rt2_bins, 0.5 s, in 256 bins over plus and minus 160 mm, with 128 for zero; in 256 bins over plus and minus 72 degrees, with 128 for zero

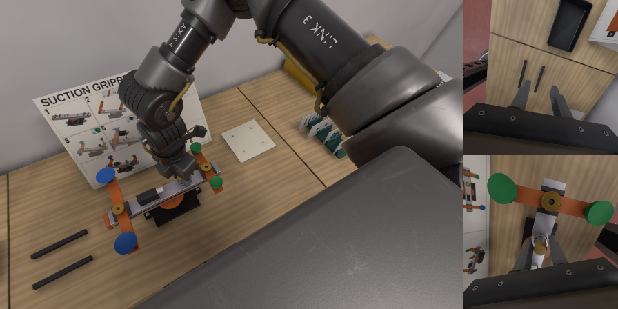R 432 -63 975, 0 -1 -100, -90 -43 0, 31. L 460 380 1078, 0 0 -100, 100 8 0, 40. Base. Head -30 56. Camera 112 -35 1521, 48 -28 -83, -50 -86 0

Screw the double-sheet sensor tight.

0 129 128 128 128 128 149 254 128 128 128 128 128 128 163 128 128 128 128 128
